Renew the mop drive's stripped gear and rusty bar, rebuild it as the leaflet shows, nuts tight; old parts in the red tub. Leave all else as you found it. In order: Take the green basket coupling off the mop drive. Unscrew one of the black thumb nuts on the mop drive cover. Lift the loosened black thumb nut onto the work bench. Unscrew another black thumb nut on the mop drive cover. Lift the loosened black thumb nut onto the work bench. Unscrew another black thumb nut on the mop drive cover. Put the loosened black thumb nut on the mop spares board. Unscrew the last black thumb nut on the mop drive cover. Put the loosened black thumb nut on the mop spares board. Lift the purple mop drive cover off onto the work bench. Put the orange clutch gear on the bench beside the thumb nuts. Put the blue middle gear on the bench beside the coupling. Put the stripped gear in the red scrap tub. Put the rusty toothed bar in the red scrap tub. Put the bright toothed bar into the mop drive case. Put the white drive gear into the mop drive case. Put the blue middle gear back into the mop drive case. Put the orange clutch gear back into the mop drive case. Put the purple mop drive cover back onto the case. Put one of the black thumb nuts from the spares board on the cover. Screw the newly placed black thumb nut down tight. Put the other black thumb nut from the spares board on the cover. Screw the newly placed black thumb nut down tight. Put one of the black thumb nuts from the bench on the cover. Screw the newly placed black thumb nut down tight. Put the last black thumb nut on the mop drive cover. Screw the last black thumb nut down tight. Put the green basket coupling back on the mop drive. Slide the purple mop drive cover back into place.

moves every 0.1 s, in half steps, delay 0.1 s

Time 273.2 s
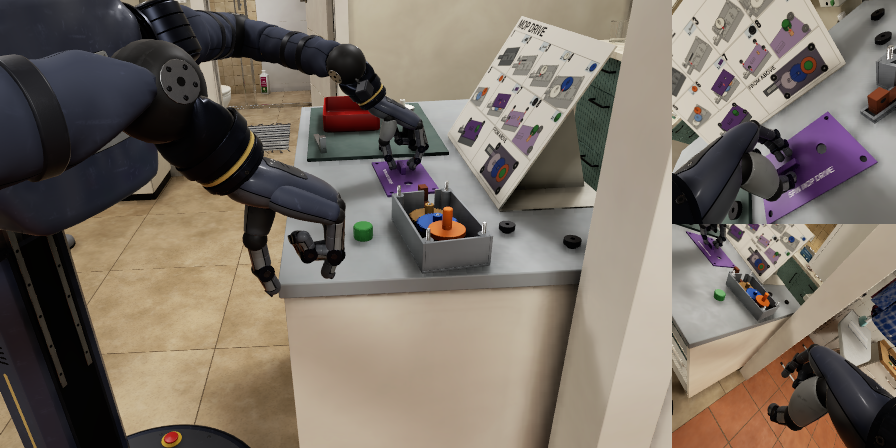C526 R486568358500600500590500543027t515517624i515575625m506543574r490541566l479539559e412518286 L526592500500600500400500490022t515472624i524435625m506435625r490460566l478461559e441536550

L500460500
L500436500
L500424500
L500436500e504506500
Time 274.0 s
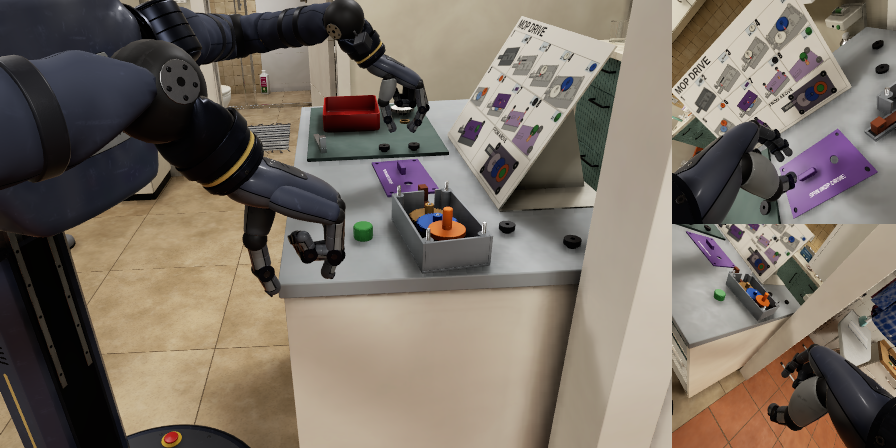C526 R486568358500600500590500543027t515517624i515575625m506543574r490541566l479539559e412518286 L526574500500600500400500490022t515472624i524435625m506435625r490460566l478461559e441536550

L500500500t500501501i499499501
Lt500507502i499491503m499506496
Lt500521503i497477503m499518481
Lt500532500i495467499m499519465
Lt501533497i495470496m500512460
Li496481496m500503471
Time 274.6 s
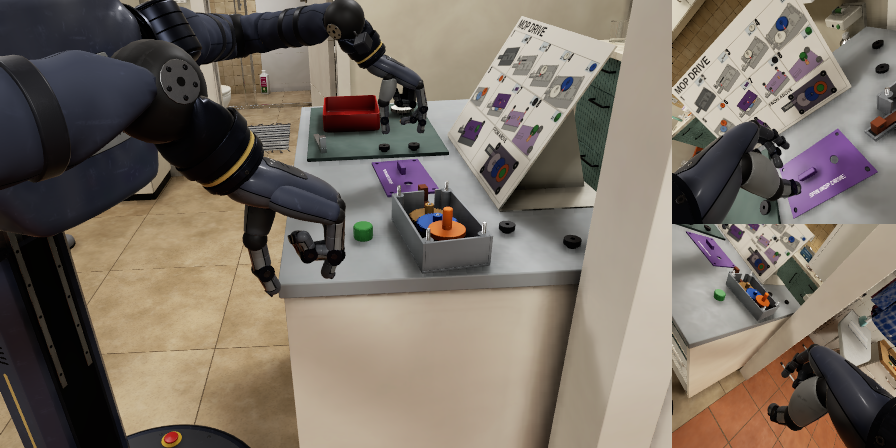C526 R486568358500600500590500543027t515517624i515575625m506543574r490541566l479539559e412518286 L526574500500600500400500490051t515496627i520407627m505454598r490460566l478461559e441536550

Lt500511497i496492497m501501486
Lm501502493
hold
hold
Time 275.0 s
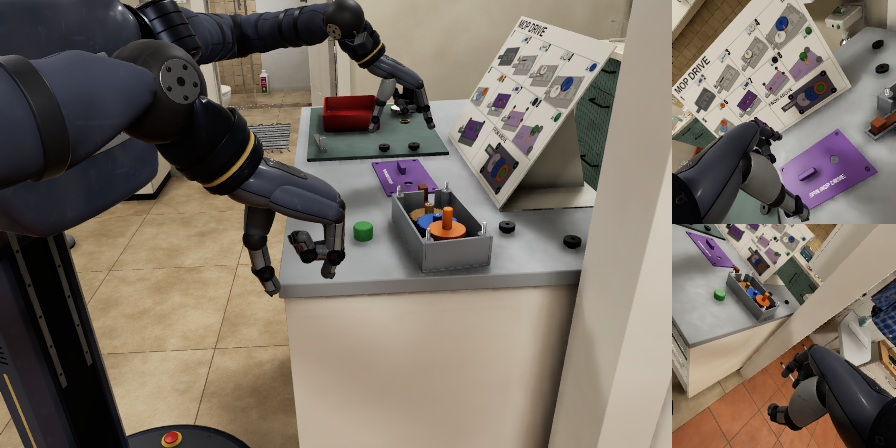C526 R486568358500600500590500543027t515517624i515575625m506543574r490541566l479539559e412518286 L526574500500600500400500490070t515512623i516397625m506456576r490460566l478461559e441536550

L500494498t500489502i499506501
L501488494t500483502i499512501
L502486480500502500500t500484501i500510500
L503484460500504500500t500489500
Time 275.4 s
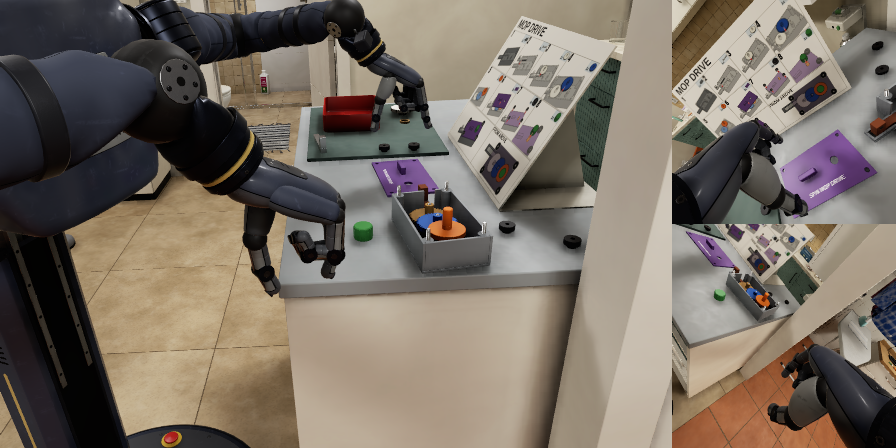C526 R486568358500600500590500543027t515517624i515575625m506543574r490541566l479539559e412518286 L526572499500600500400500490053t515500625i515408627m506457574r490460566l478461559e443535550

L508486425500508500500t500490500i500506499
L511492395500512500500t500487500i500510500
L512496379500514500500t500488500i500511500
L514498374500516500500t500490500i500511500
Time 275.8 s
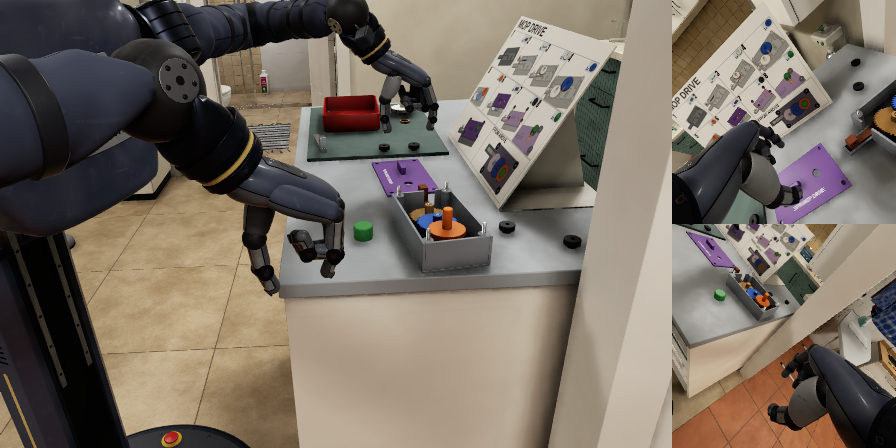C526 R486568358500600500590500543027t515517624i515575625m506543574r490541566l479539559e412518286 L528570484500600500400500496038t515489625i515415626m506457574r490460566l478461559e454529547

L511500373500520500500t500492500i500512500e600442443
L511500373498520500500t500500499i500504499e596442430
L512498375498518500500t501489497i501513497m500500498r500500498l501500498e591450418
L512500375500518500500t500499500i500502500m500499500r500500501l501500500e585460411
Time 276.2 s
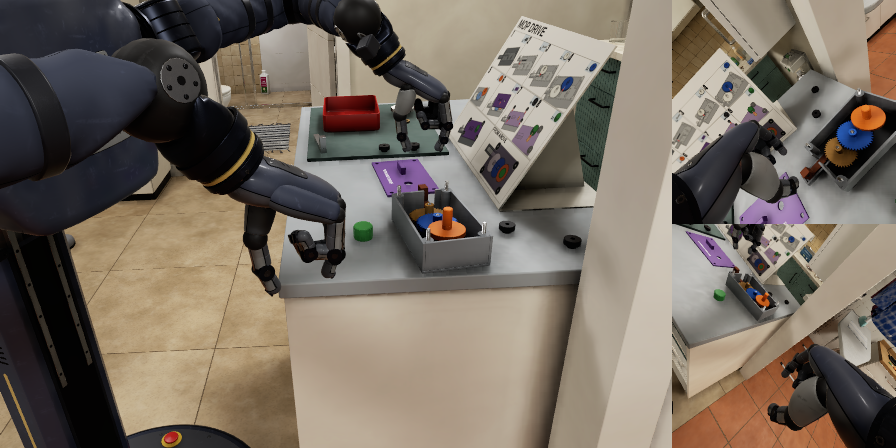C526 R486568358500600500590500543027t515517624i515575625m506543574r490541566l479539559e412518286 L531570452500600500401500512021t515479624i515428625m506457574r490460566l478461559e482514529

L514504374500518498500t501490498i501511498m500500499r500500499l500500499e578466401
L512508381498514500500t499502501i499498501m500500501r500500501l500500501e566474404
L508516409498510500500t500495499i500505499
L505524441498506498500t499504501i499495501
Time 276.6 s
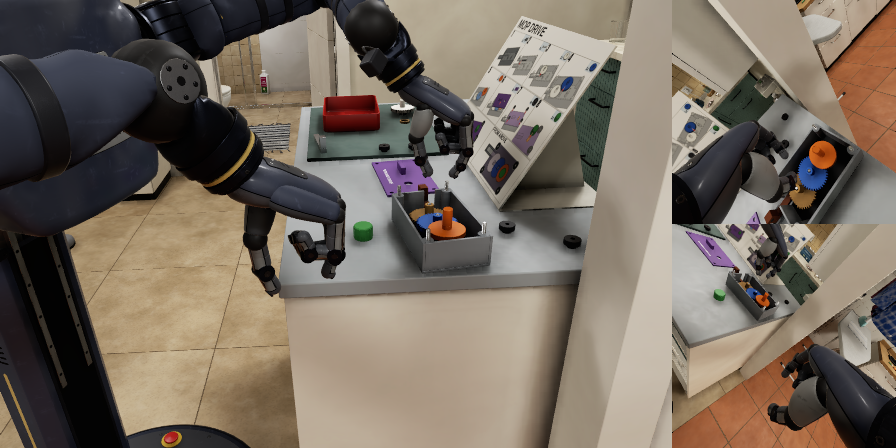C526 R486568358500600500590500543027t515517624i515575625m506543574r490541566l479539559e412518286 L534571425499600501403499523012t515472623i515435624m507457573r490460565l479461559e497508508

L502522472498504498500
L499518492
L500512500
L500508500
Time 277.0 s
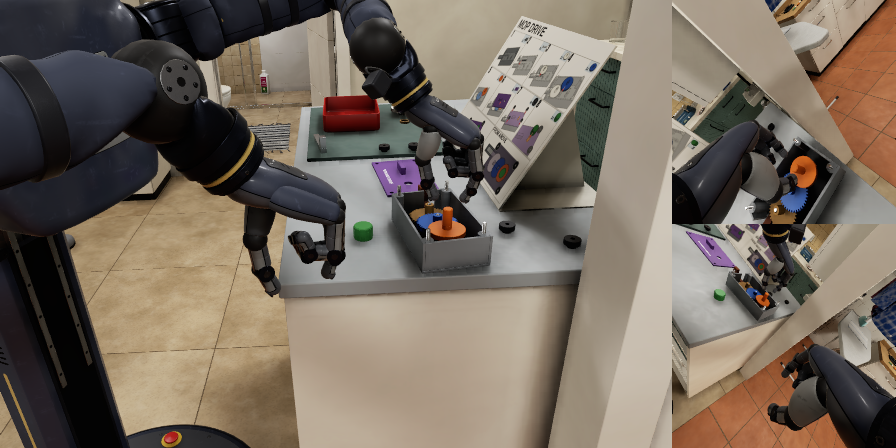C526 R486568358500600500590500543027t515517624i515575625m506543574r490541566l479539559e412518286 L534576420500600500403500526016t515475624i515432625m507457574r490460566l479461559e499510505

hold
hold
hold
L500500502
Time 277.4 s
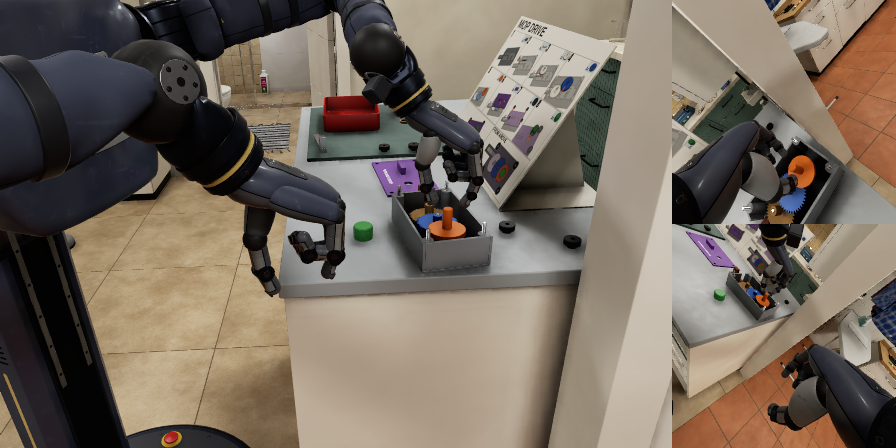C526 R486568358500600500590500543027t515517624i515575625m506543574r490541566l479539559e412518286 L534577419500600500403500526016t515475624i515431625m507457574r490460566l479461559e499510505

hold
hold
L498510500t500496500i500503500
L498520502
L498522502t500496500i500503500
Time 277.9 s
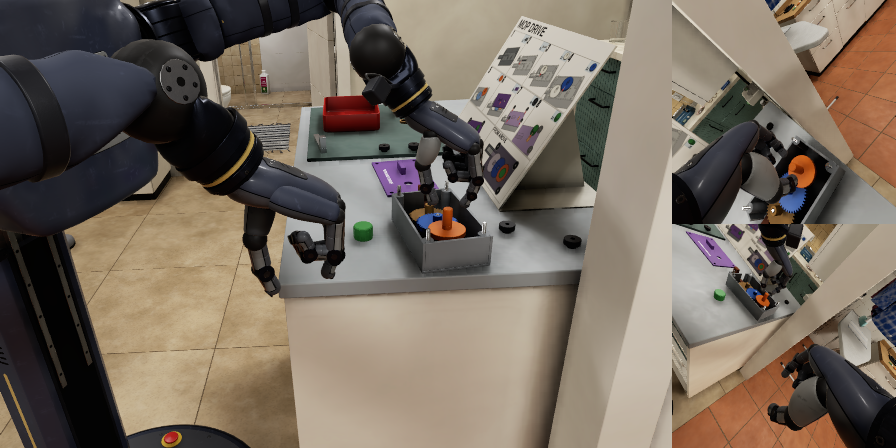C526 R486568358500600500590500543027t515517624i515575625m506543574r490541566l479539559e412518286 L534578420500600500403500526014t515474624i515432625m507457574r490460566l479461559e499511505

L500520502t500496500i500504500
L500514500
Lt500497500i500504500
L500502500t500497500i500504500
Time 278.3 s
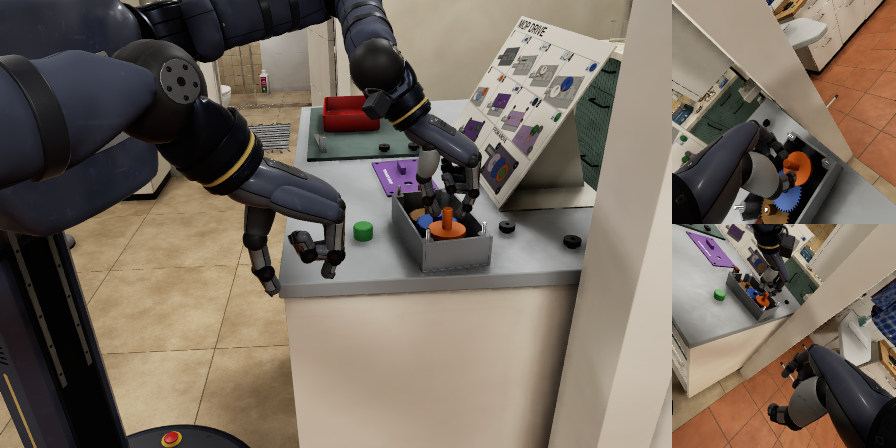C526 R486568358500600500590500543027t515517624i515575625m506543574r490541566l479539559e412518286 L534582420500600500403500526008t515470624i515436625m507457574r490460566l479461559e500513505

Lt500497500i500504500
Lt500497500i500504500
Lt500497500i500504500
Lt500499500i500501500
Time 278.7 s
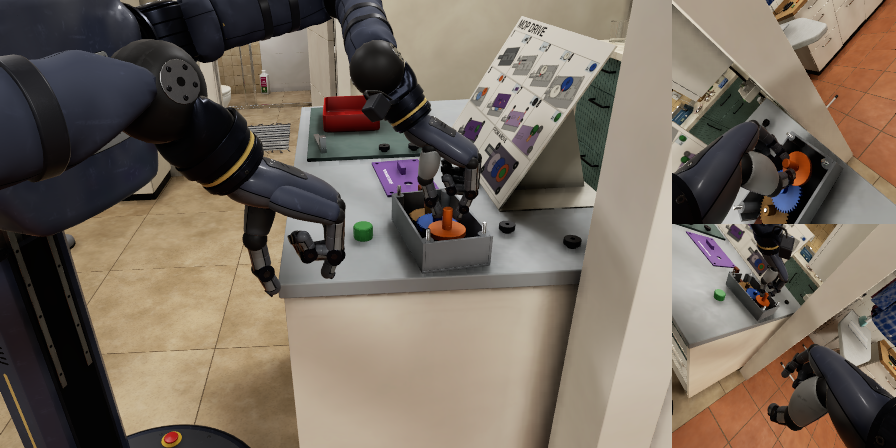C526 R486568358500600500590500543027t515517624i515575625m506543574r490541566l479539559e412518286 L534582420500600500403500526003t515467624i516440626m507457574r490460566l479461559e500513505

Lt501495498i501505498m500500499r500500499l500500499
Lt501493497i501507497m500500497r500500497l500500497
L500496500l501500497
L498490500t500492498i501508498m500500497r500500497
L498482500m500500497r500500497l501499498
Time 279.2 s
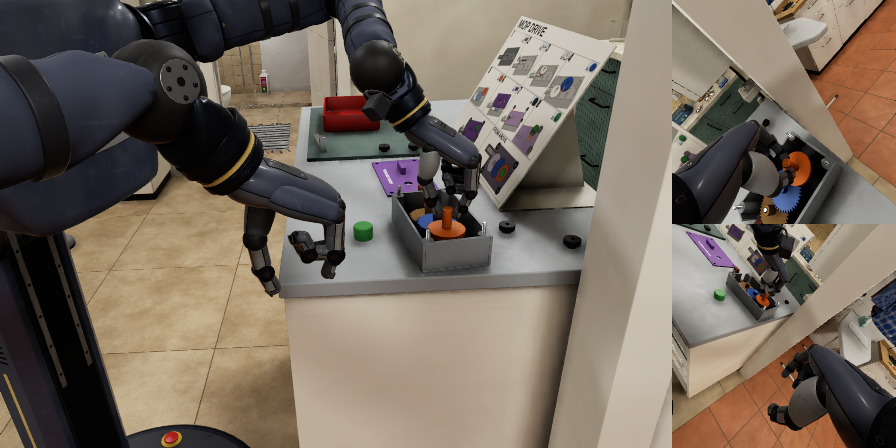C526 R486568358500600500590500543027t515517624i515575625m506543574r490541566l479539559e412518286 L534581420500600500403500526002t515466623i516442625m507457571r490460563l479461557e500513505

L502472500m500500497l500500498
L512452499t501491498i501508497m500500497r500500497l500500498e494472501
L528436502m500500497r500500497l500500498
L564448503i501509497m500500497l500499498
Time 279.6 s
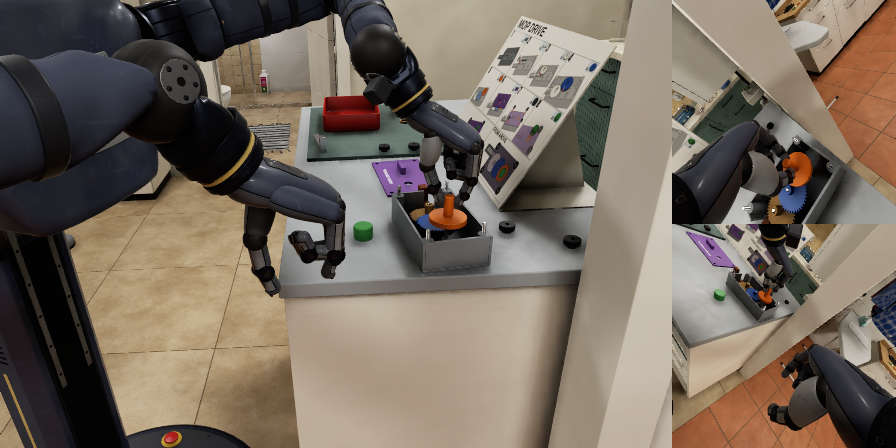C526 R486568358500600500590500543027t515517624i515575625m506543574r490541566l479539559e412518286 L536573420500600500403500526002t515466624i516442625m507456568r491460560l479461554e498508505

L596470502m500500497r500499498l500499498
L611498503t501491497m500500497l500499498
L611520505500500500500t501490497i502511497m500499498r499499499e517514466
L585554503m500499498r499499499l500499499e519524464
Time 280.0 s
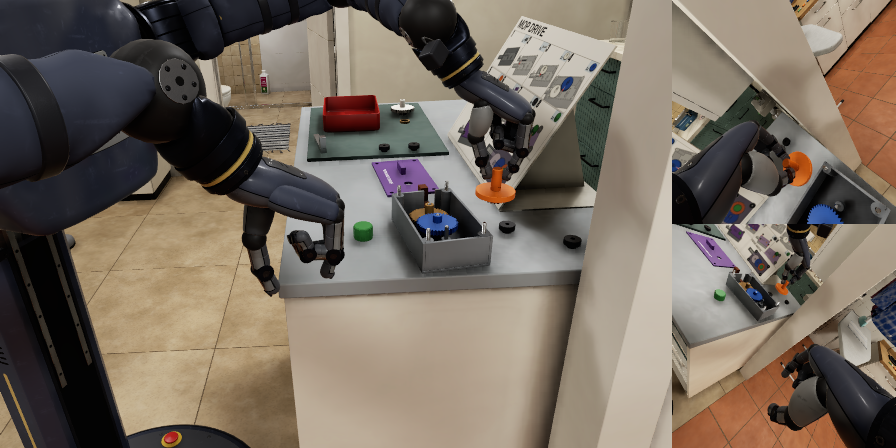C526 R486568358500600500590500543027t515517624i515575625m506543574r490541566l479539559e412518286 L557569421499600500403499526001t515465624i516441625m507456564r491459558l479459552e501509500

L554578501i502511496e518538472
L526576502r500499499e513536483
L508558501e505524494
L500538502
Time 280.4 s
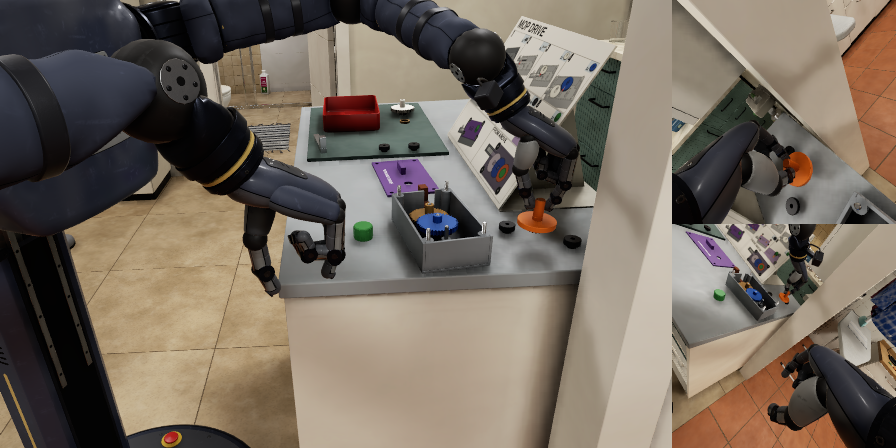C526 R486568358500600500590500543027t515517624i515575625m506543574r490541566l479539559e412518286 L567583421499600500403499526002t515465624i516442625m507455563r490458557l478458551e504516495

L498522500
L498512500
L498508500
hold
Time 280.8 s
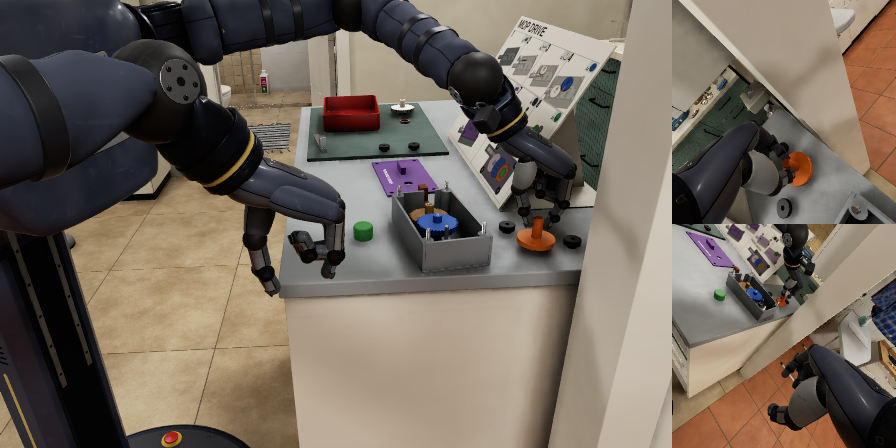C526 R486568358500600500590500543027t515517624i515575625m506543574r490541566l479539559e412518286 L567588421500600500403500526002t515465624i516442625m507455563r490458556l478458551e504518495

L500500500
hold
hold
Lt501495498i501505498
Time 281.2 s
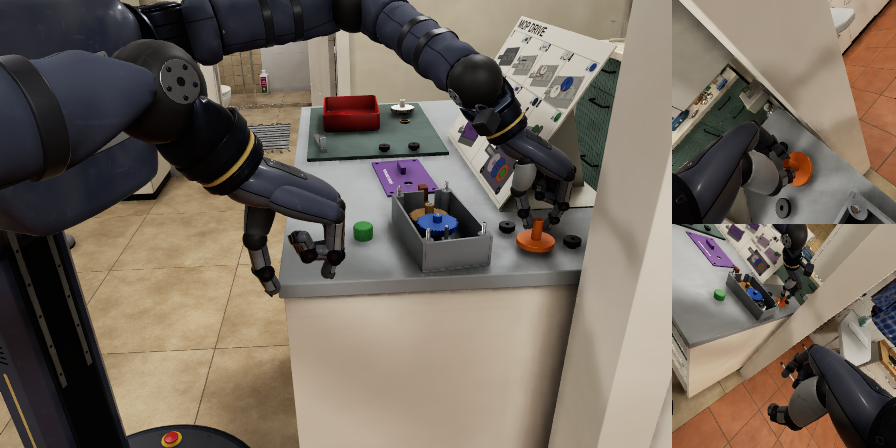C526 R486568358500600500590500543027t515517624i515575625m506543574r490541566l479539559e412518286 L567588421500600500403500526002t515465624i516442625m507455563r490458556l478458551e504518495

Lt501500500i500501500
Lt500501500i500499500
Lt500503500i500497500
Lt500504500i500496500
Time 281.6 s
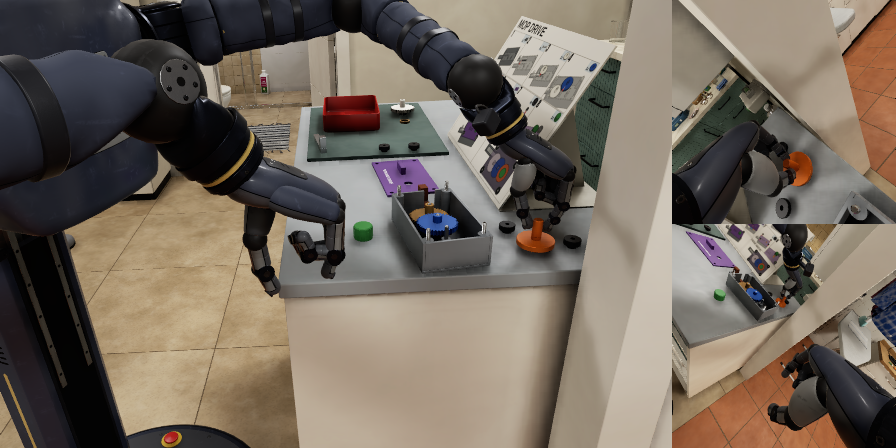C526 R486568358500600500590500543027t515517624i515575625m506543574r490541566l479539559e412518286 L567588421500600500403500526004t515467624i516440625m507455563r490458556l478458551e504518495

Lt500508500i499492500m500500502r500501502l500501501
Li499493500m500503504l500501504
Lm500501507r500501506l500501503
Lm499500506r500501504l501501505
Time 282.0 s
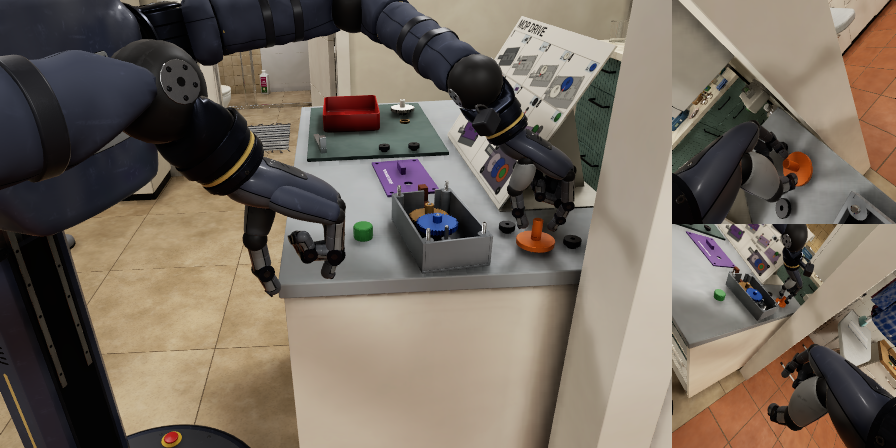C526 R486568358500600500590500543027t515517624i515575625m506543574r490541566l479539559e412518286 L567588421500600500403500526015t515475624i515432625m507457567r490459559l478460554e504518495

Li500499500m499500506l500500503
Lm500500505r500500502l500500503
Lm500500502r500500502l500500502
Lm500499502r500500502
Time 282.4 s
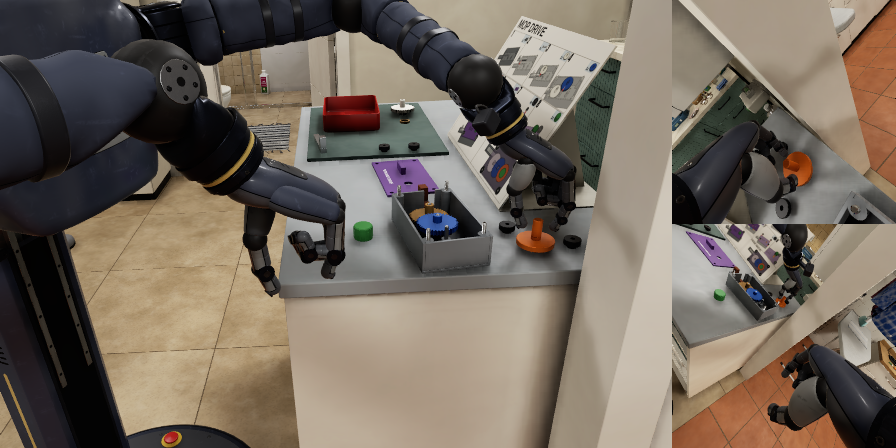C526 R486568358500600500590500543027t515517624i515575625m506543574r490541566l479539559e412518286 L567588421500600500403500526017t515475624i515431625m506457573r490460563l478460558e504518495

L500498500r500500502
L500496500r500500502l501501501
L500492500r500500502
L500482500
L500470500
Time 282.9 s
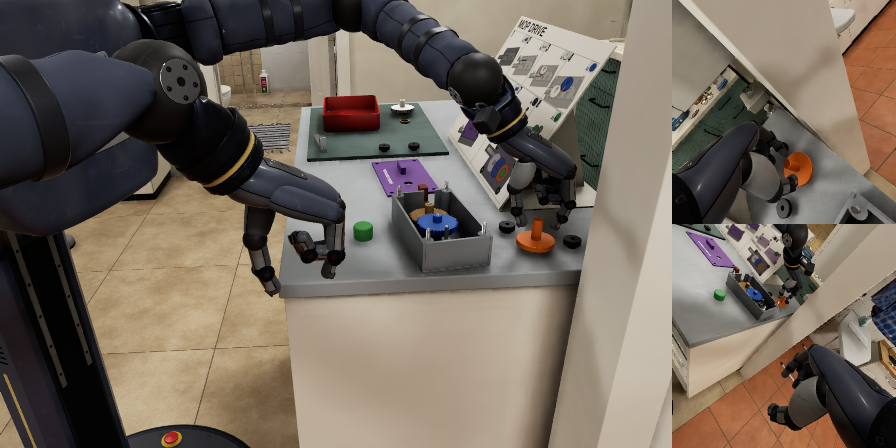C526 R486568358500600500590500543027t515517624i515575625m506543574r490541566l479539559e412518286 L567587421500600500403500526017t515475624i515431625m506457574r490460566l479461559e504517495

L484454503
L457438512
L425444520e474468550
L398466527e469476559
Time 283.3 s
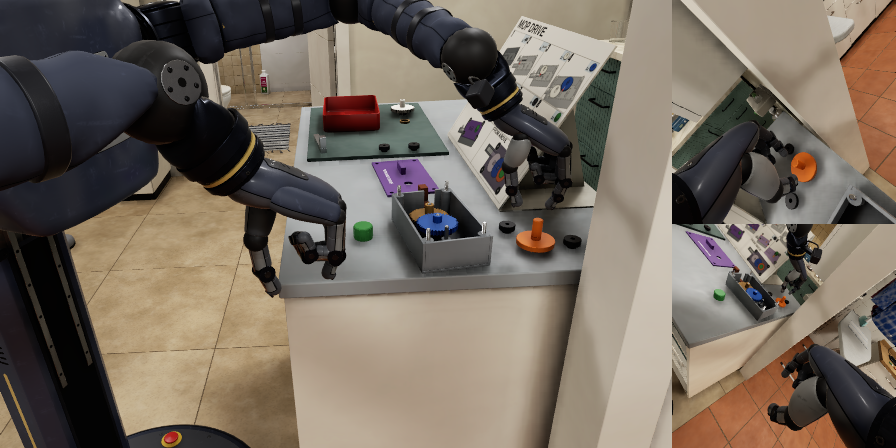C526 R486568358500600500590500543027t515517624i515575625m506543574r490541566l479539559e412518286 L561576423500600500403500526017t515475624i515431625m506456574r490460566l479461559e500512502

L386494530e469490557
L390514529
L412526523
L445534515
